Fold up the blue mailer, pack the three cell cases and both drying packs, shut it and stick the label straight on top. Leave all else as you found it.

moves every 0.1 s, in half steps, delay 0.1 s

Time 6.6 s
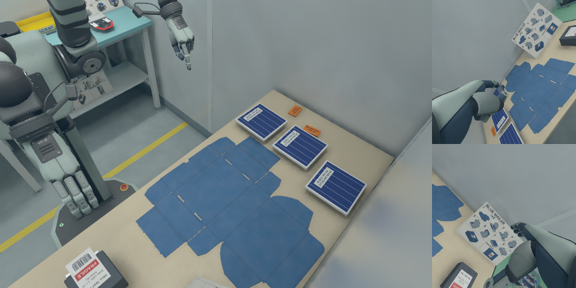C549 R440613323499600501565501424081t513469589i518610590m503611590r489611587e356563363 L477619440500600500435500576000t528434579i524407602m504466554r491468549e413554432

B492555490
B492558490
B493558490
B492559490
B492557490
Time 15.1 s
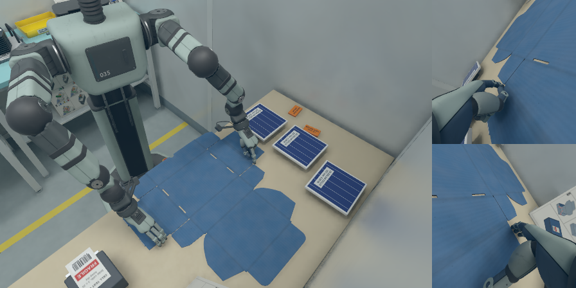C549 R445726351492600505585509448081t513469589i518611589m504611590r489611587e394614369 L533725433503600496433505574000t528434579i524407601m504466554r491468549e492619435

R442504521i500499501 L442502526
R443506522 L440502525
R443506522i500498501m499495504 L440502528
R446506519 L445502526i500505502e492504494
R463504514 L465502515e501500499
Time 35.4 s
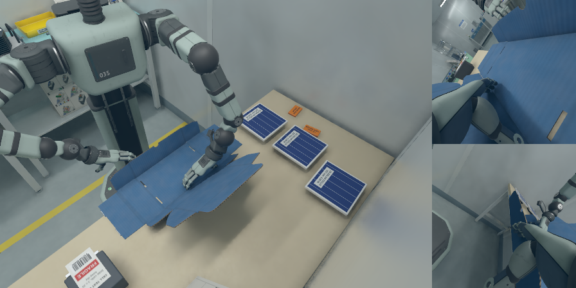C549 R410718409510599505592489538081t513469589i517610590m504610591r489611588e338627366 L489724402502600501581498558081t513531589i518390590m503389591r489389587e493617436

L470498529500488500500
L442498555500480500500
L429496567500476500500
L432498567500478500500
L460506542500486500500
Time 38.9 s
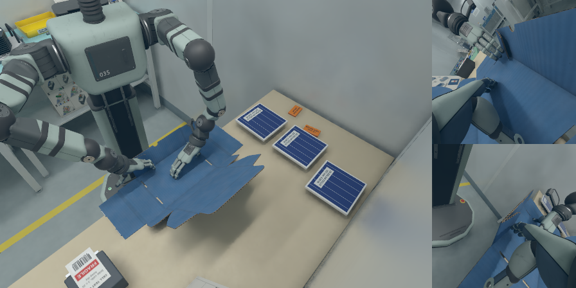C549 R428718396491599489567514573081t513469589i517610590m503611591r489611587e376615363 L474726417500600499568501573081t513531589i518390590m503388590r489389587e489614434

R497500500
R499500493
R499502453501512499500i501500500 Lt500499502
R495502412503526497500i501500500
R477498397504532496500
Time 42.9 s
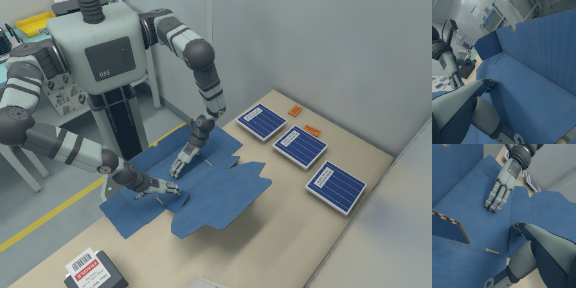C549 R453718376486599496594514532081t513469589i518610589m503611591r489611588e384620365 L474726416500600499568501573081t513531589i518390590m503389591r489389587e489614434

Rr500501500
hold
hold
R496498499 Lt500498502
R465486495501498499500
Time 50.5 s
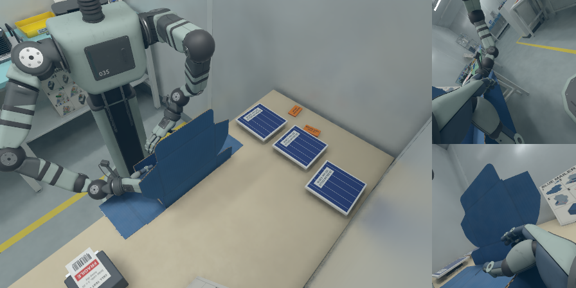C549 R450705393572509569567468433052t518508605i517572606m504573606r487580601e349668378 L449712435496600495565507576081t513531589i518390590m504389591r489388588e490608436

Rt495512498i500493499m500496499r500494501
Rt493507499i500496500
Rt493499500i500501500m499500500
Rt492494500i500503500m500501500 L503500500
Rt492493500i500503500m500502500 L504502499
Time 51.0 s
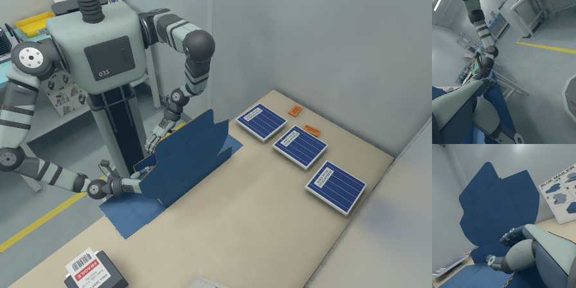C549 R450705393572509568567470433036t521519604i517566605m504569605r492576602e348668378 L449712435496600495565507576081t513531589i518390590m504389591r489388588e490608436

R496526504507498499500t492494500i500503500 L503502497
Rt492494500
Ri500502500m500501501
Rt493495500
R494524503t493495500m500501500 L510502524497502503500
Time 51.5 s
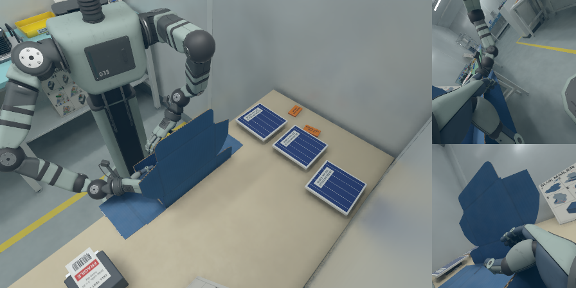C549 R450705393572509568568470433046t520512605i517571605m504571605r492576602e348668378 L449713434496600495565507576081t513531589i518390590m504389591r489388588e490608436

R494522503i500501500 L526506564496506507500
R496520504 L545512588493508510500
L560518590491506508500
L570522583493502507500
L573522577494500506500e556530577
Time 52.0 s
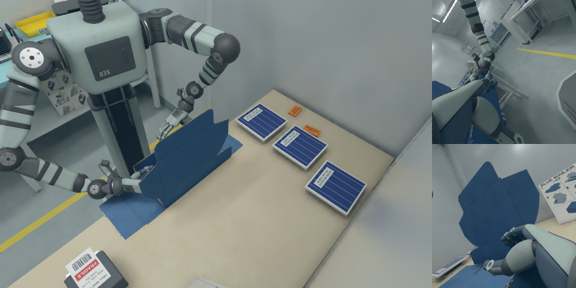C549 R450705393572509568568470432049t519510605i517572605m504572605r492576602e348668378 L460715452488599489568516572081t513531589i518390590m504389591r489388588e509618451

L576520574494500506500
Rt494497499 L577520573494500506500e545512588
L579522571494498506500e542510597
L579522569493496504500e529516592
L573514540500498500500e514500551
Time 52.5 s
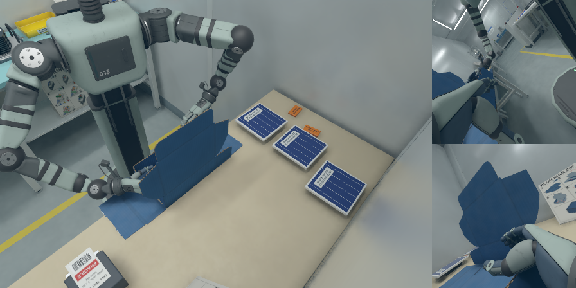C549 R450705393572509568568470432049t519510605i517572605m504572605r492575602e348668378 L481721472483597482566525571081t513531589i518390590m504389591r489388588e522624475

L561504491509500492500
L546496449516502485500
L535492432521502479500
L522490428524502476500r500501500
L508490425524502476500
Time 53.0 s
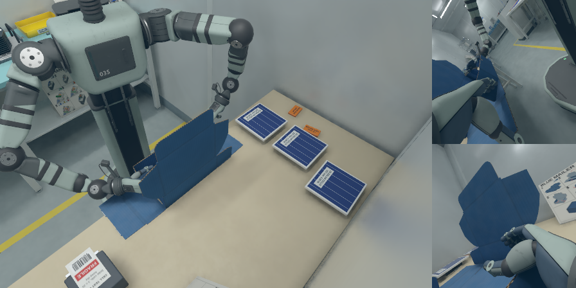C549 R450705393572509569568471432049t519510605i517572605m504572605r492575602e348668378 L495721466494600494568508573081t513531589i518390590m504389591r490389588e521617472

L492492424521502479500
L475496426517502483500
L461498435511504489500r499499499
L448498444504504496500
L434500458500504500500m498496497
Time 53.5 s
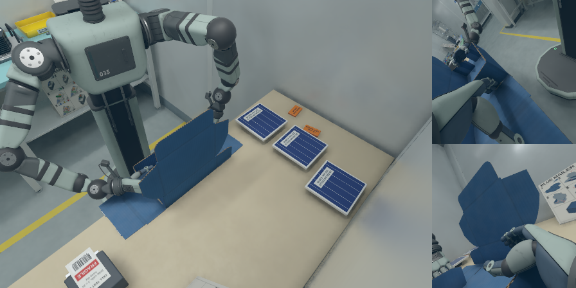C549 R450705392572509569568471432049t519510605i517572605m504572605r492575602e348668378 L491720448510599510570486570081t513531589i518391591m504392592r490389588e505606450

L428500478500504500500i500498499m499499499
L442498492
L472498500i501498498
hold
hold
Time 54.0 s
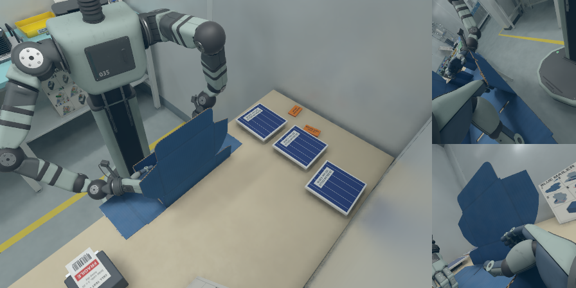C549 R450705392572509569568471433050t519510605i517572605m504572605r492575602e348668378 L479720444510599510571486569081t513531589i517390590m503389591r489389587e497605442

L520498503499494501500
L556492512499480501500
L582490526497470503500i501500500e550496551
L587490540496468504500e556500560
L590490540499466501500i500501501
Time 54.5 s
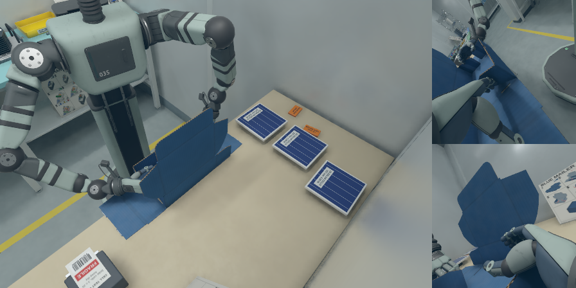C549 R450705393572509569568471433050t519509605i517572605m504572605r492575602e348668377 L491718448507599509559488580081t513531589i518389589m503389591r489389587e504604449

L600490528503458497500
L583492513504462496500
L540496503
hold
hold
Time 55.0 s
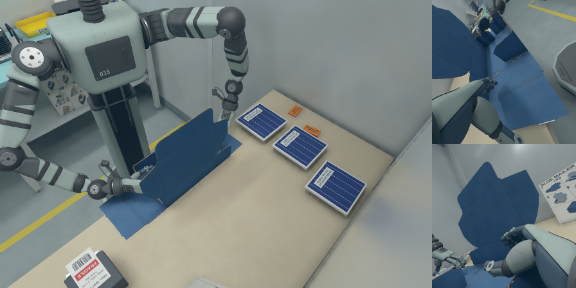C549 R450705393572509569568471433050t518509605i517572605m504572605r492575602e348667378 L510717454505599512536487592081t513531589i518390590m503389591r489389587e512602460

hold
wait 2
L496498499
hold
hold
L500500500
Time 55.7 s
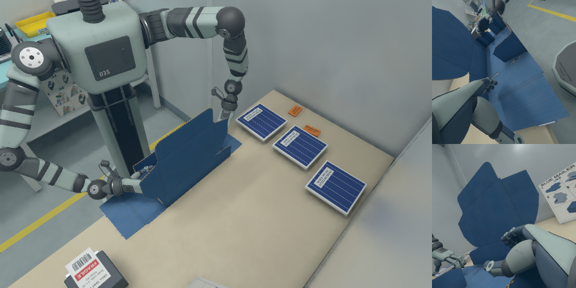C549 R450705393572509569568471433050t518509605i517572605m504572605r492575602e348667378 L509716454505599512537487592081t513531589i518390590m503389591r489389587e512602460

hold
L524498502501488499500
L569494502503466497500
L585490487503454497500
L567488457503450497500
L519490434503458500500
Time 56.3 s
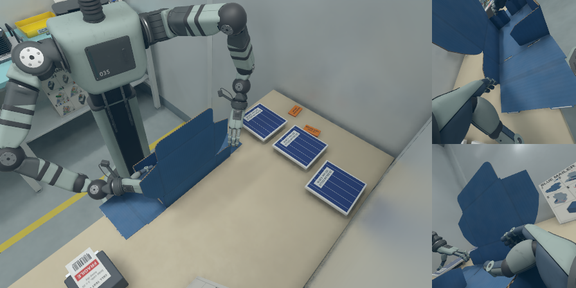C549 R450705393572509569568471433050t518509605i517572605m504572605r492575602e348667378 L523715452503599515512484598081t513531589i518390590m503389591r489389587e513601463

L461496423503472503500
L435502454501490504500
L443506505500510500500
L463510536499524499500
L473514535497532500500
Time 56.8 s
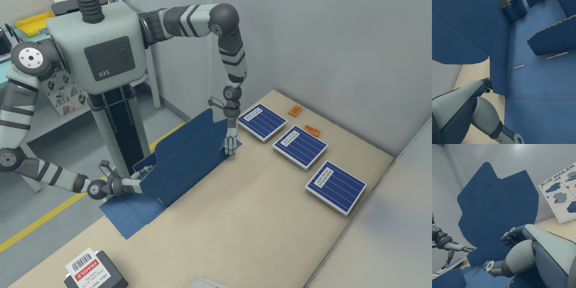C549 R450705392572509569568471433050t518509605i517572605m504572605r492574602e348667378 L513715443501599517501483599081t513531589i518390590m503389591r489389587e507598456

L476514524499534501500
L473512513499536501500
L469512503497536500500
L463512494497534500500
L456512481500526500500
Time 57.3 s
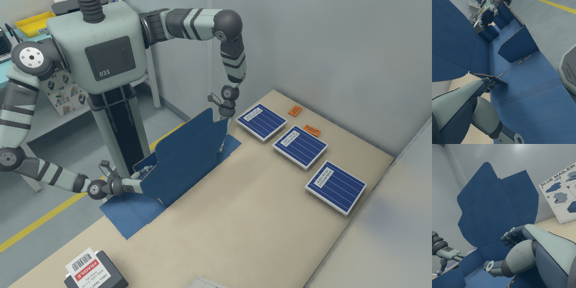C549 R450705393572509569568471433050t518509605i517572605m504572605r492574602e348667378 L506719447505599513533486593081t513531589i517390590m503389591r489389587e509603456

L447508468
L441504457500498500500
L447500446499490501500m501499500
L460498436499484501500m502498499
L477496431500482500500
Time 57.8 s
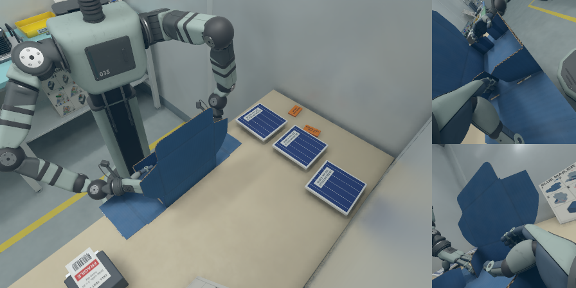C549 R450705393572509569568471433050t518509605i517572605m504572605r492574602e348667378 L493721436505599513536486592081t513531589i518390590m503390591r489390588e503604448

L488498442500486500500r500499500
L495498472r500498500
hold
Lm500501500
L504500518
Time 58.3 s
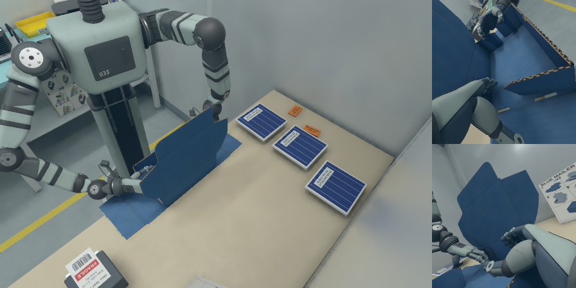C549 R450705392572509569568471433050t518509605i517572605m504572605r492574602e348667378 L491720427504599513528486595081t513531589i518390590m504389591r490389588e497602443

L509500550497502500500r499500499
L516496571497504500500
L525490577497506500500
L532482570499506501500
L539478563499506501500e532490547
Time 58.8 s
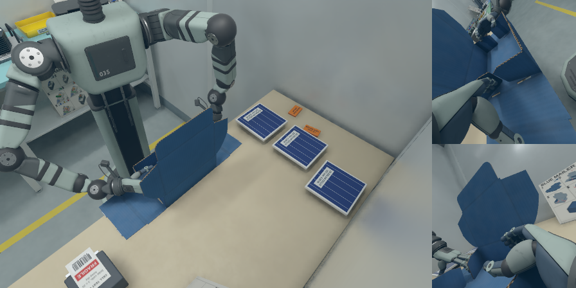C549 R450705393572509569568471433050t518509605i517572605m504572605r492574602e348667378 L495718442504599511531488594081t513531589i518390590m504390591r489389587e505603451

L532480547499506501500e522492537
L514490523e511496520
L504498504500500500500e503500503
L499500499
hold
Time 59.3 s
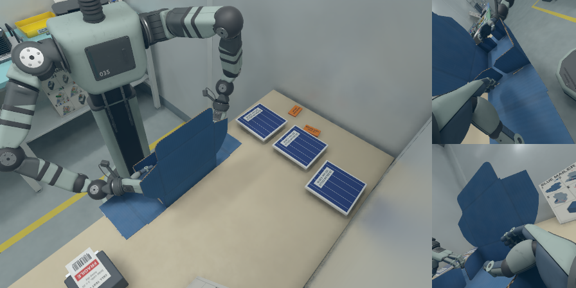C549 R450705393572509569568471433050t518509605i517572605m504572605r492574602e348667377 L500715450503599510534490593081t513531589i518390590m504390591r489389587e510601458

L487510521490498501500
R494524503 L467526558474494505500
L454538587463492508500
L451540596459490507500
L451536593460490505500
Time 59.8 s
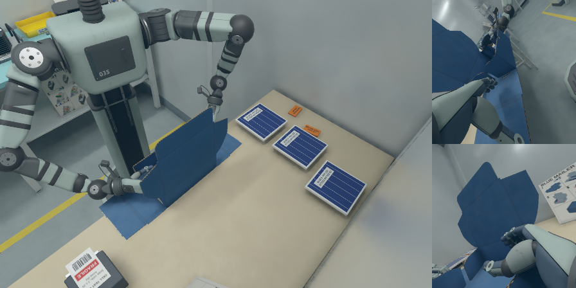C549 R450705392572509569568471433050t519509605i517572605m504572605r492574602e348667378 L492721462499599489530511595081t513531589i518390590m504390591r489389587e521615475

L455530583463492505500e501600673
L460530573466494505500e477574671
L474532556475494503500e465556635
L490534541483494503500e467554575
L493534532487494504500e473560529
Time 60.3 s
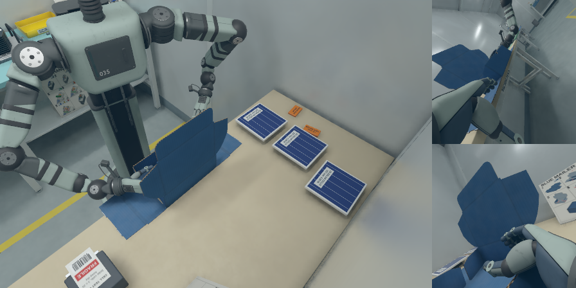C549 R450705393572509569568470433050t519509605i517572605m504572605r492574602e348667377 L482730481497591459522541589081t513531589i518390590m504390591r489389587e520640518

L490536530487494504500e470566518
L497542520487492504500e463568522
L510552510489488506500e456564532
L518558502489486506500e449560539
L530550493486484506500e443554542
